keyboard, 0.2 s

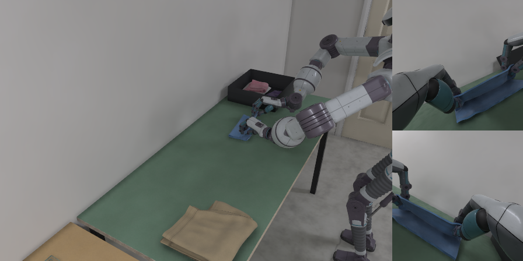R 339 1033 1868, -69 73 -2, -71 -67 20, 0, tips 23 51 154, 32 65 155, 8 62 156. L 255 1032 1671, -41 73 55, 62 67 -42, 0, tips 21 -47 153, 30 -63 155, 4 -61 154. Base. Camera 1905, -1 52 85, 100 2 0

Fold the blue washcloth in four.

R> f6 w1 L> f7 s1
